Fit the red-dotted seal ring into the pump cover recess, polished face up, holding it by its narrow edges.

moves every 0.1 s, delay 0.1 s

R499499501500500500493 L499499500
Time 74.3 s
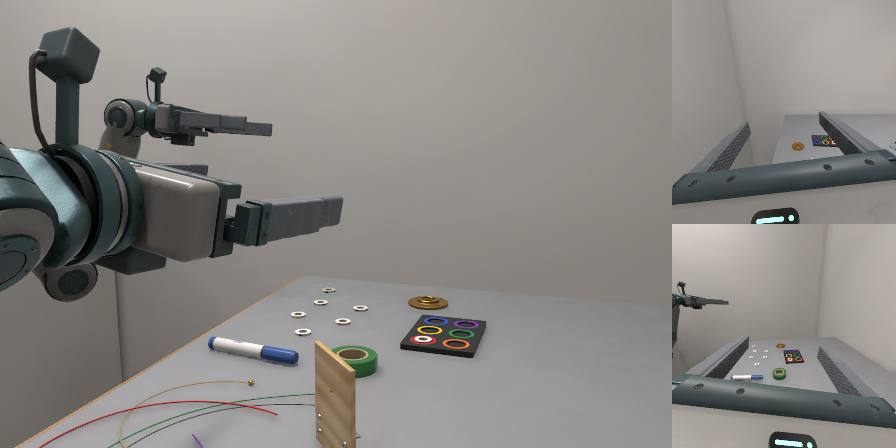C509 R488515382544507589588516455128e390557304 L468502537597507477478490403128e365574553

R503501506498501501500
R509505516495503504487
R518510530491505507500
R527516544487507511487
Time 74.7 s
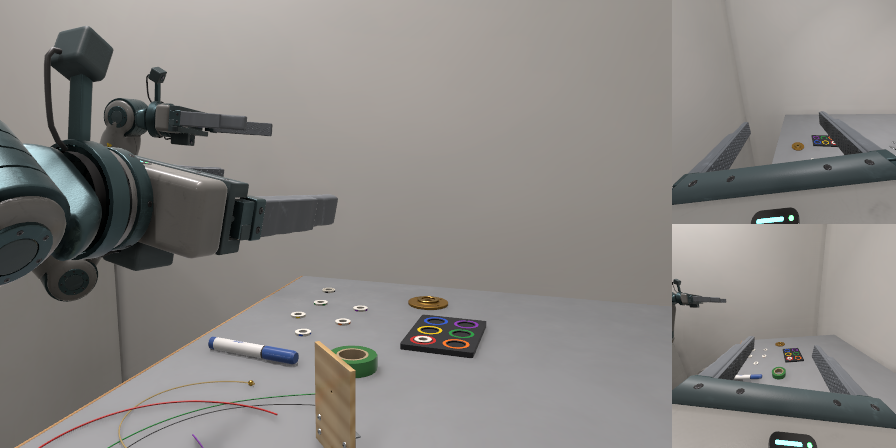C509 R490516384546511588587517453108e391556303 L468502537597507478478491403128e366574553

R530518550485508512500
R530518549485508512500
R526517544487508510486 L498499501
R522514537489507509500e556440494
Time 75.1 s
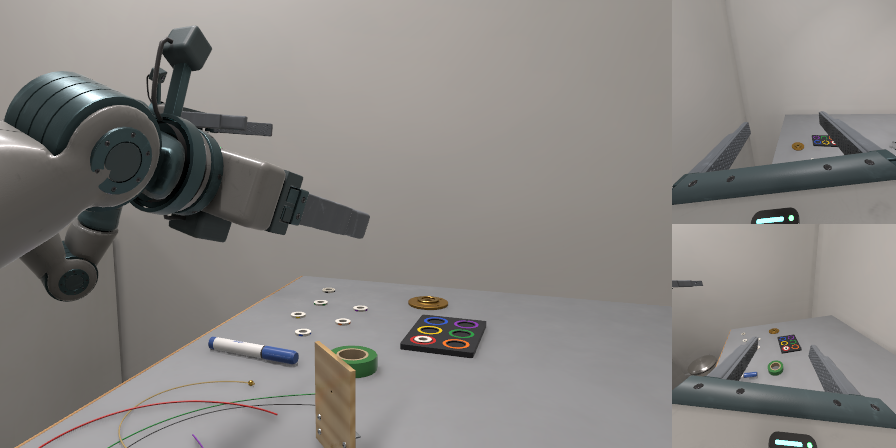C509 R499522398549528582581520445095e406538294 L468502537597507478478490403128e366574553

R518512530490506507500e549450500
R515510524491505506500e543469508
R514510521492505506500e539495518
R514509521493504506487e539518530
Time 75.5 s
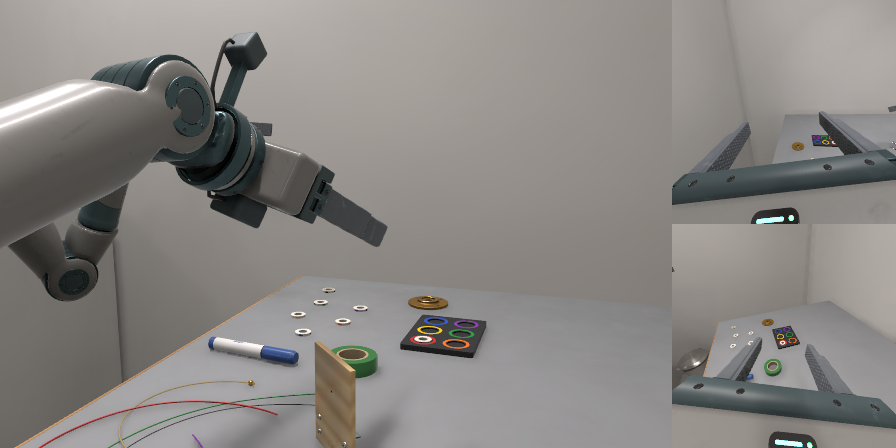C509 R506527410551543574575520437081e422522293 L468502537597507478478490403128e366573553

R516511526492505507500e545537545
R520514533490506508500e554547564
R523517539488507510486e561543576
R527521546485508512500e566530584 L499500501
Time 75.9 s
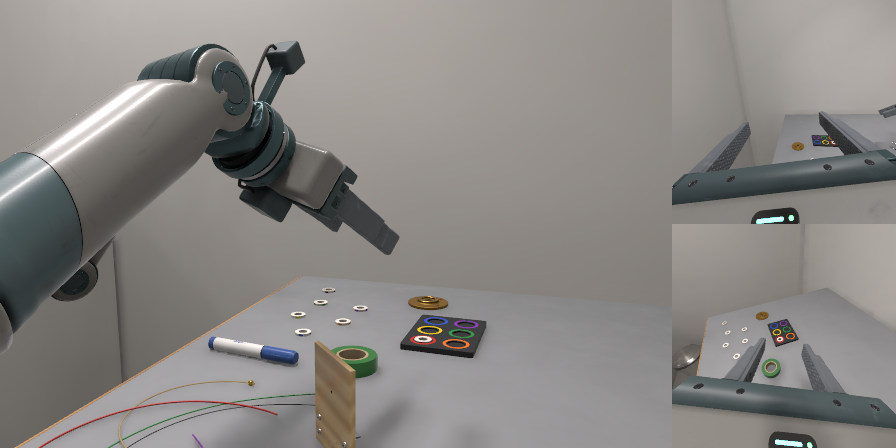C509 R512531418551554567569520431055e435531305 L468502537597507478478491403128e366573553

R530524551484509513487
R531528554482509514500
R531530554481510514490
R530534553481510514500
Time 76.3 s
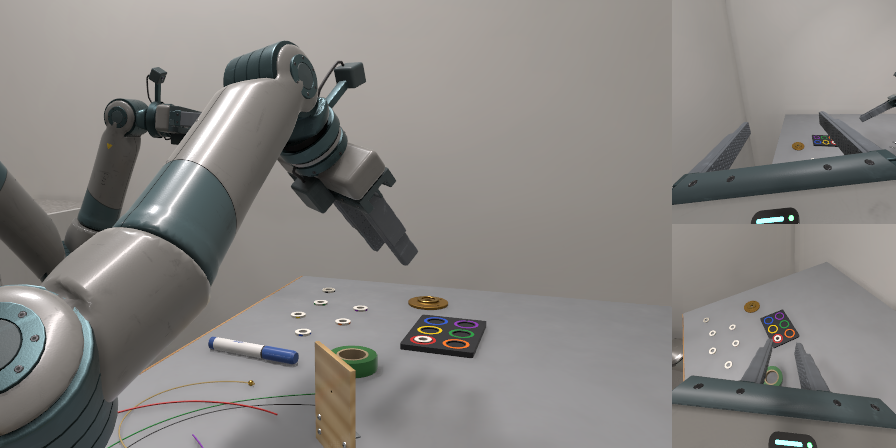C509 R522540434547572551560516422031e456538332 L468502537597507478478490403128e365573553

R529537551481510514500
R527544546481510514500
R524549541482510514500
R517550529484509512500
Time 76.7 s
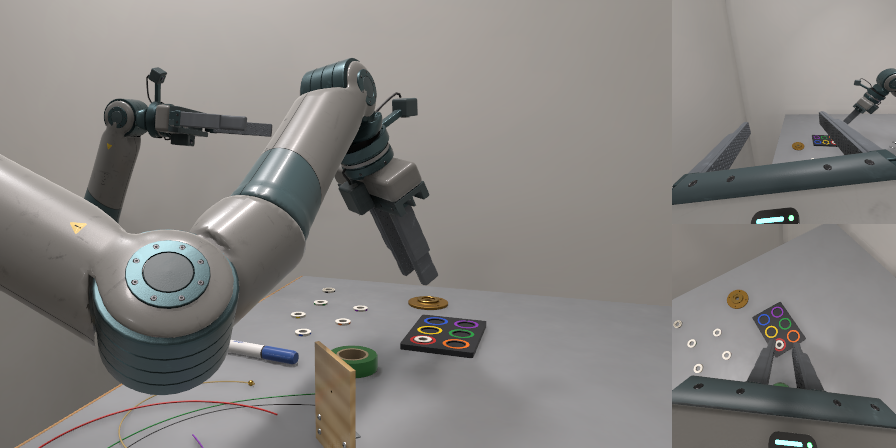C509 R532553450538587530549508413031e470535361 L468502537597507478478490403128e365573553

R510546518487508510500
R504537508492505507500
R501527502496503503500
R500518499
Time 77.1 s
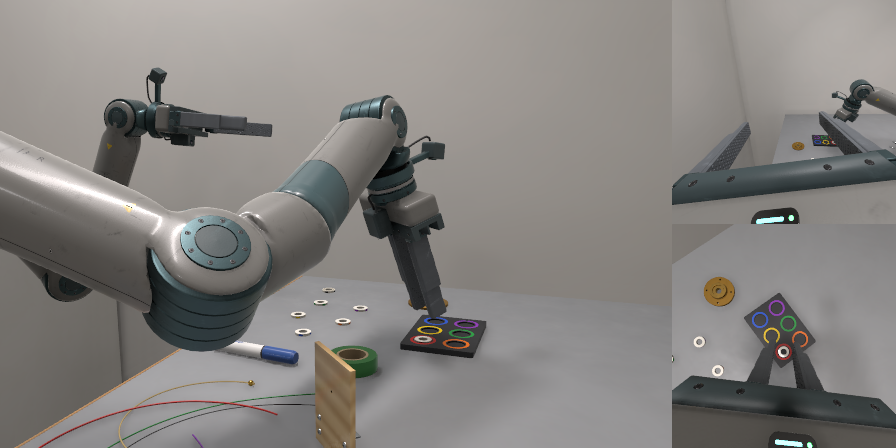C509 R536566456530594514541501409031e474533379 L468502537597507478478490403128e365573553

R499511499
R499505500500500500500
R499502500
hold
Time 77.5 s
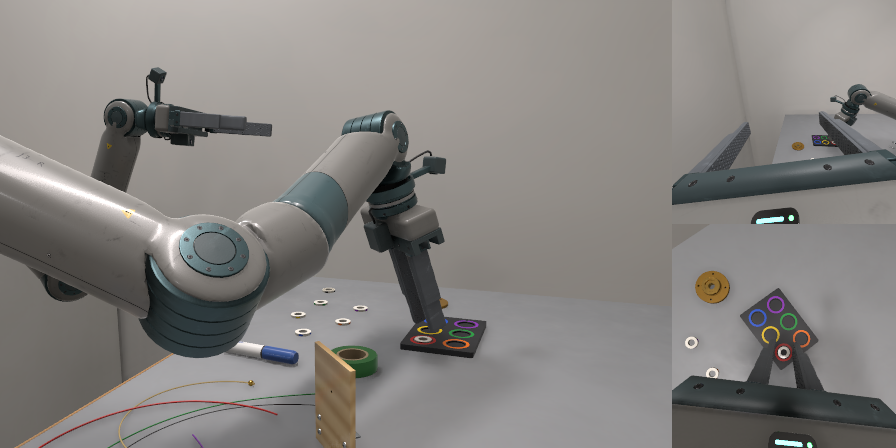C509 R536570456530595513541500409031e473535379 L468502537597507477478490403128e365573553

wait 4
R499498499
hold
hold
R499498499
hold
hold
hold
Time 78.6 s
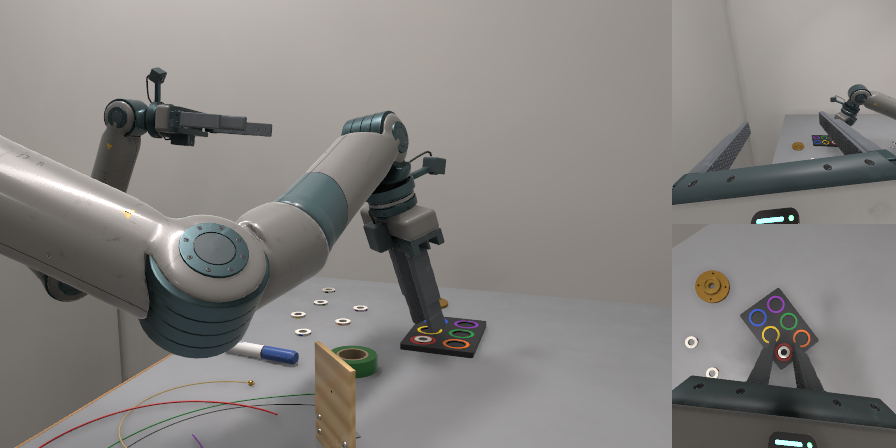C509 R536570456530595513541500409031e473535379 L468502537597507477478490403128e365573553

hold
R499504498
R499509497
R499511497
R500508498
R500506499
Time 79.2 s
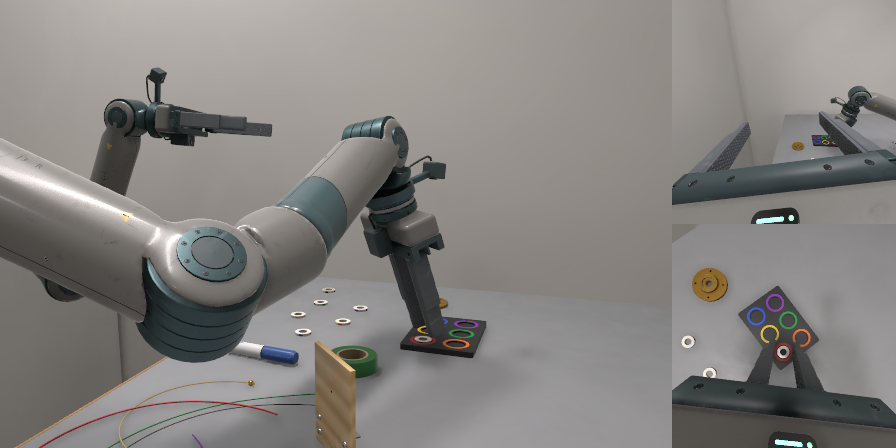C509 R536573456530595513541500409031e473536379 L468502537597507477478490403128e365573553

R499504499
R499503500
R499502500
hold
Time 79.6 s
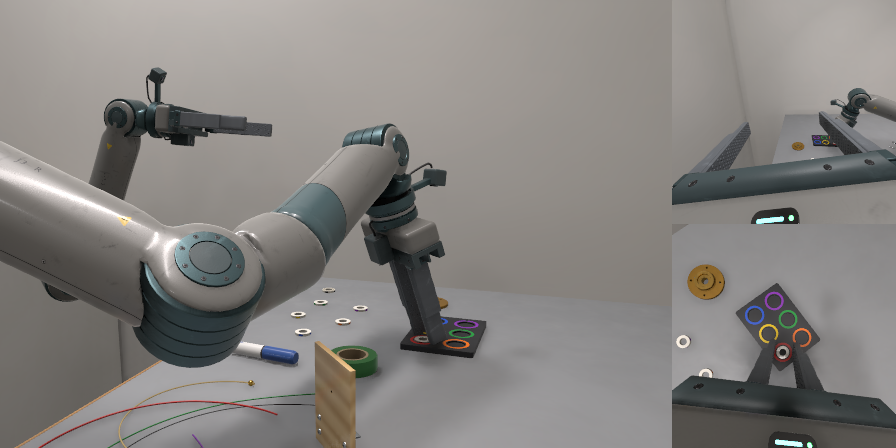C509 R536575456530595513541500409031e472537378 L468502537597507477478490403128e365573553

hold
R499501500
R499502500500500500484
hold
hold
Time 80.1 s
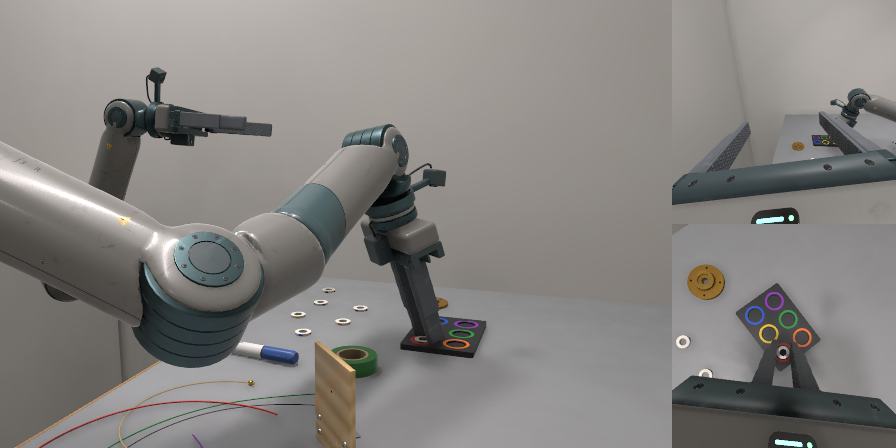C509 R536575456530594513541500409023e472537378 L468502537597507477478490403128e365573553

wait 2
R499499499
R499496499
R499490499
R499484499
R499483500
R499487499
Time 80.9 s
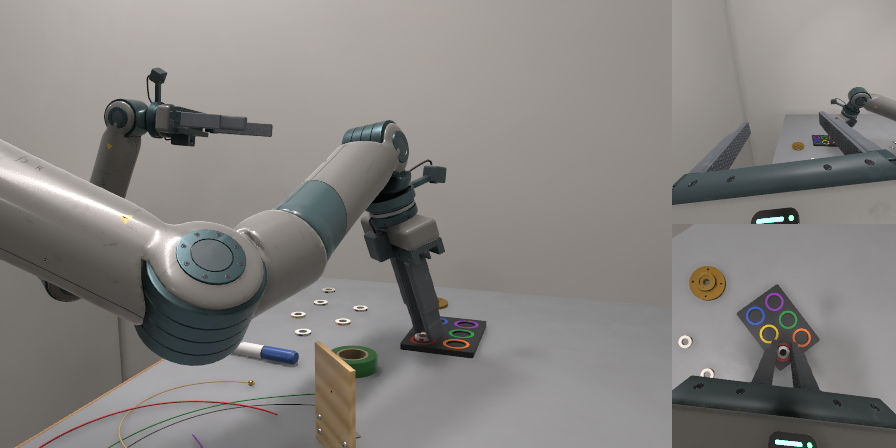C509 R536573456530595513541500409023e473536378 L468502537597507477478490403128e365573553

hold
hold
hold
hold
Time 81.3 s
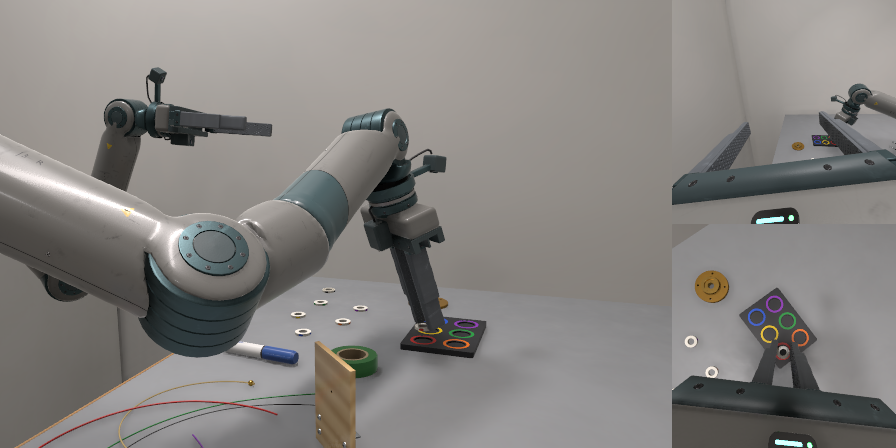C509 R536570456530595513541500409023e473534379 L468502537597507477478490403128e365573553

R501495509500499500500
R503492520500498500500e503496522
R505489537500496500500
R507489549500495499500
R509489558500493499500
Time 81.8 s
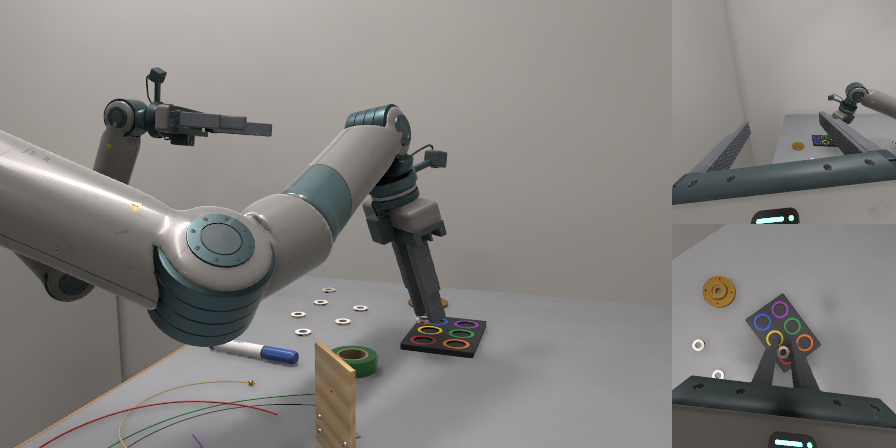C509 R537568461529595514543500410023e474533384 L468502537597507478478490403128e365574553

R510490561500493499500
R510492562501493499500
R510494563501493499500
R510498563501493499500
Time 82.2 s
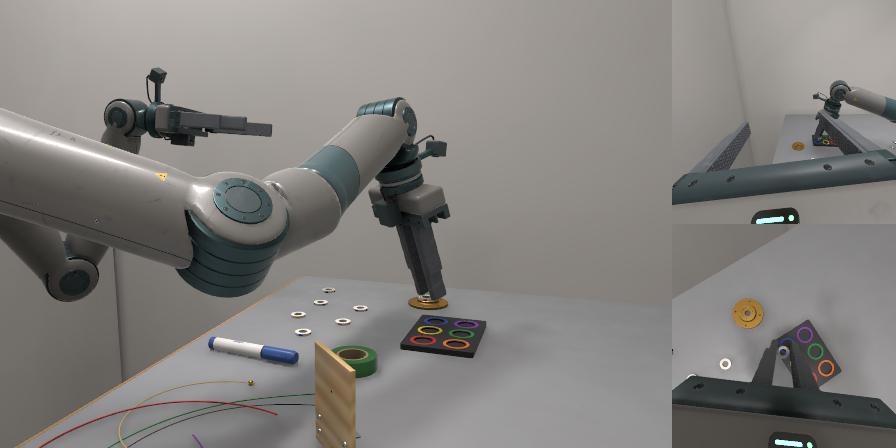C509 R540565480528595516549500413023e476526401 L468502537597507478478490403128e366574553

R510501561500493499500
R508507551500494499500
R506512538500495498500
R503515522501497498500
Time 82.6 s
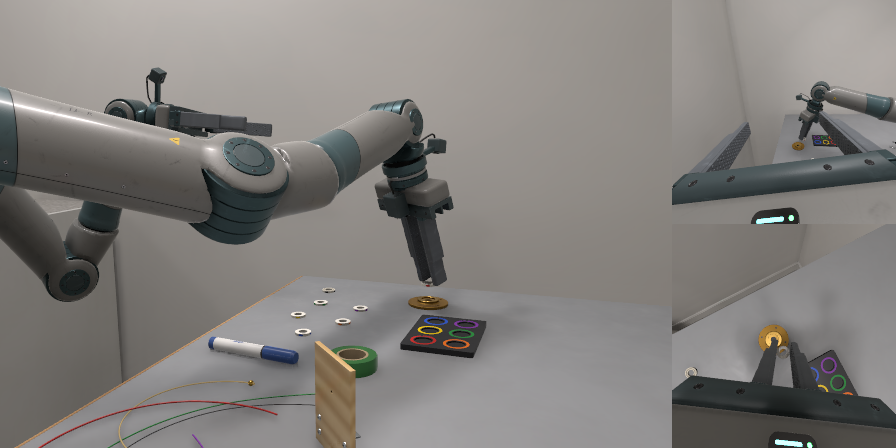C509 R543566500526595518556500417023e474517422 L468502537597507478478490403128e366574553

R501515510501498499500
R500512502
R499508500
R499505499
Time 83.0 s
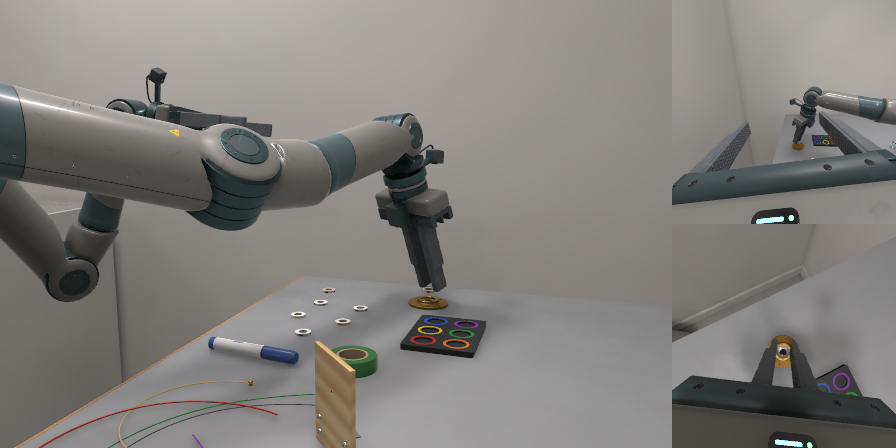C509 R545571505527595519558500419023e471515428 L468502537597507478478490403128e365574553

R499502499
hold
hold
hold
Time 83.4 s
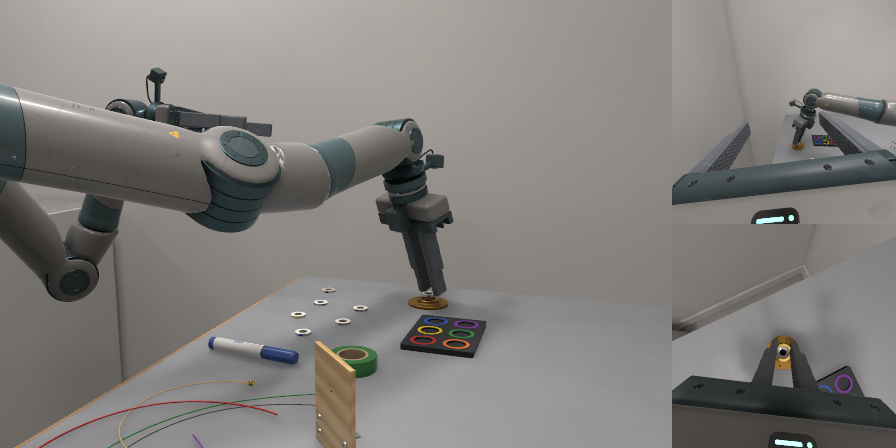C509 R545572506527594519558500419023e471516428 L468502537597507477478490403128e365574553

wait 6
R499498498
hold
hold
R498501497
R498502497
R498504497
R499503498
R499504498
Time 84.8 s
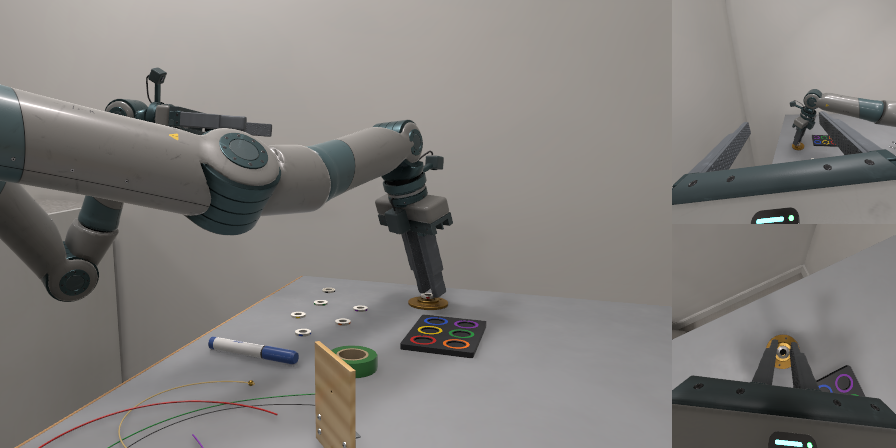C509 R544573505527594519558500419023e471517427 L468502537597507477478490403128e365574553

R499504498
hold
hold
R499501498
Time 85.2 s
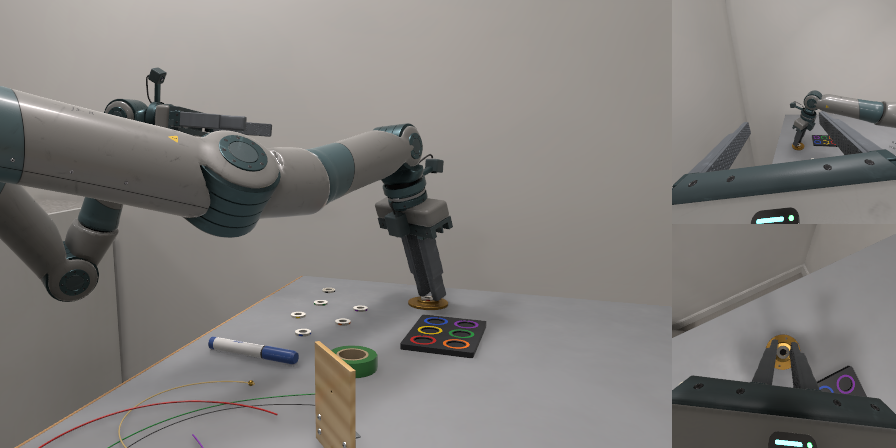C509 R544574505527594519558500419023e471517427 L467502537597507477478490403128e365574553

hold
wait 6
R499501498500500500510
R499501498500500500508
hold
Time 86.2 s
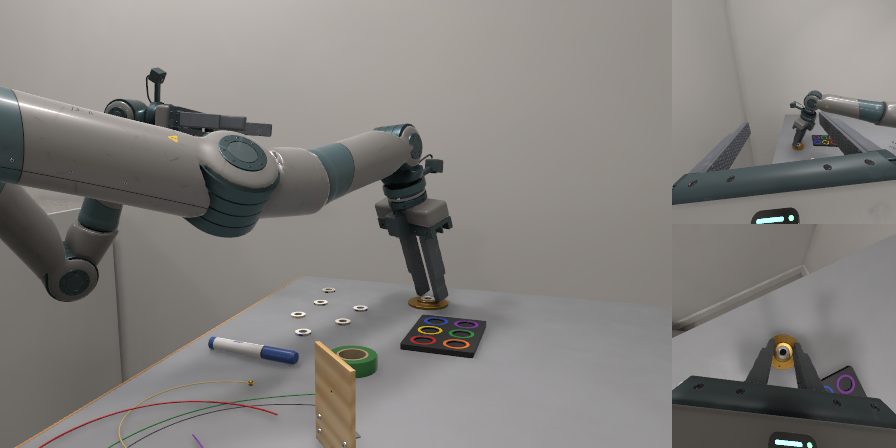C509 R544574505527594519558500419033e471517427 L467502537597507477478490403128e365574553

hold
R499498498500500500504
R499493498
R499485498500500500510
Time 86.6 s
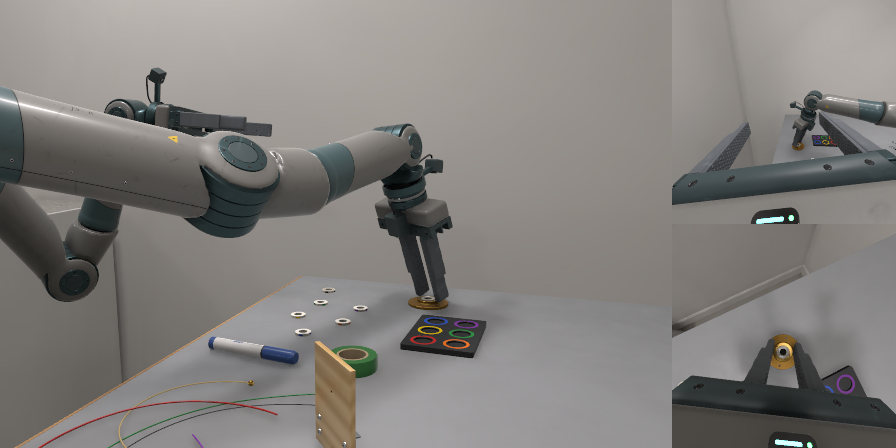C509 R544574505527594519558500419035e471517427 L468502537597507477478490403128e365574553

R498474498501500499500
R496464497e503492494
R493457494502500498500e507493489
R489453491e506495485
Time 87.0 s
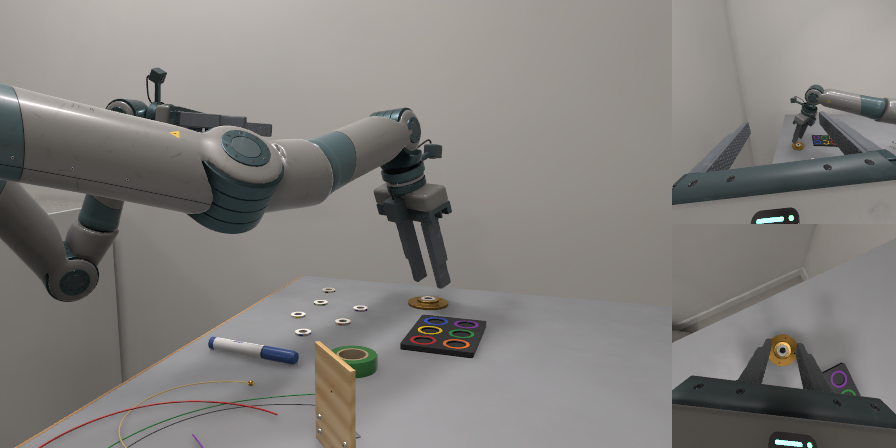C509 R544566505528594520558500419045e472516426 L468502537597507477478490403128e365574553

R484452487502500498500
R480455485
R479462484501500498500
R482472486501500499500
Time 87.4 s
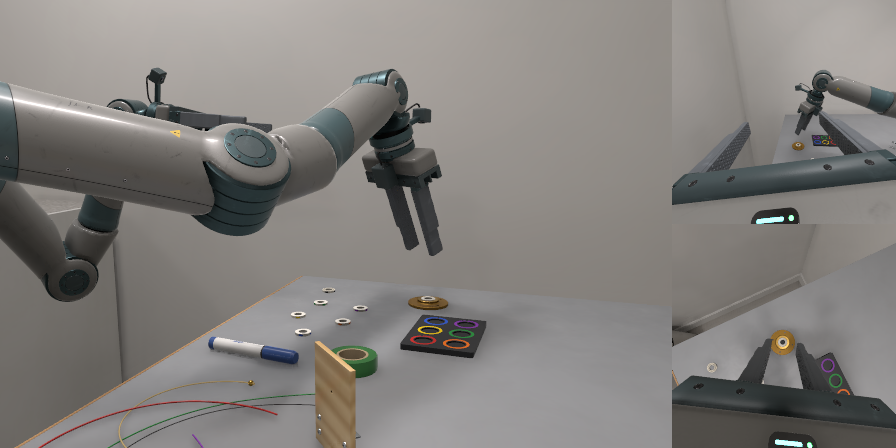C509 R539552501530593522558500419045e475515419 L468502537597507477478490403128e365574553

hold
R494493495
hold
hold
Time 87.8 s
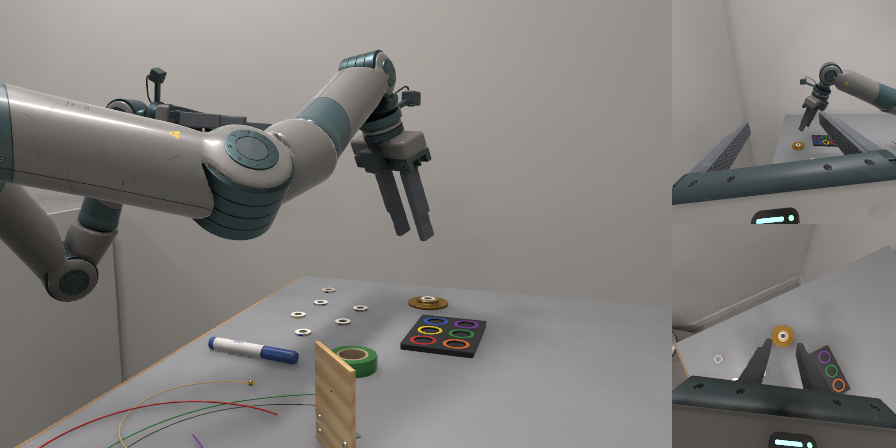C509 R536546499531592522558500419045e476516414 L468502537597507477478490403128e365574553

hold
hold
hold
hold
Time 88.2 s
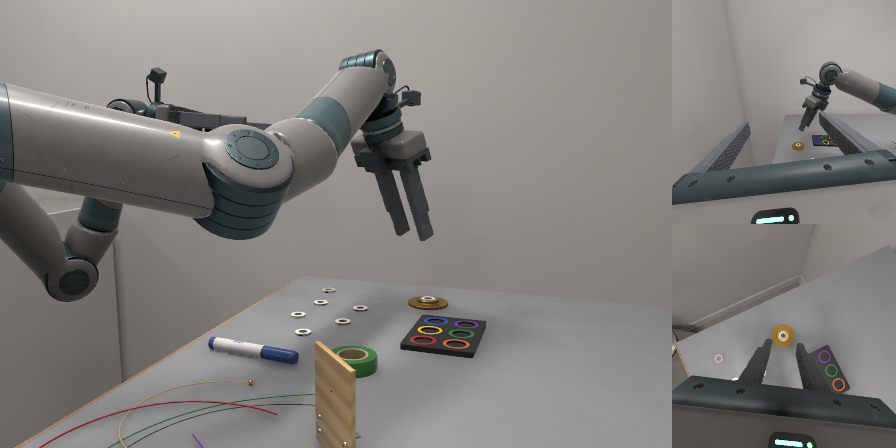C509 R536546499530593522558500419045e476515414 L468502537597507477478490403128e365574553

R499499500
hold
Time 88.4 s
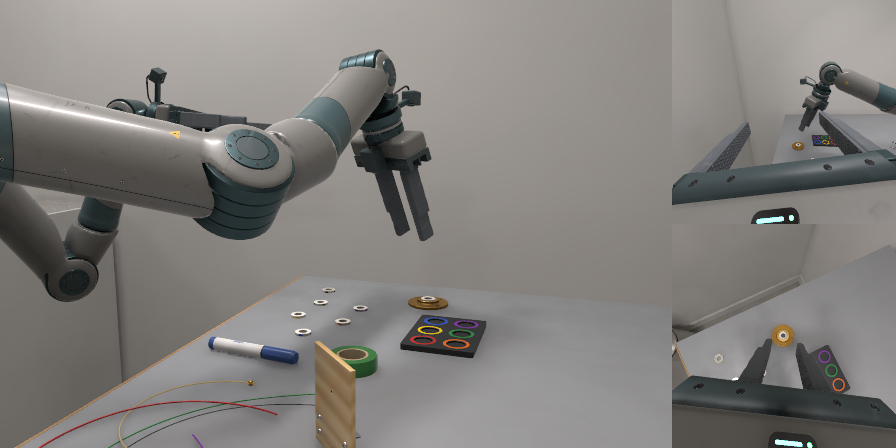C509 R536546499530593522558500419045e476515414 L468502537597507477478490403128e365574553

hold
hold
hold
hold
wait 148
done
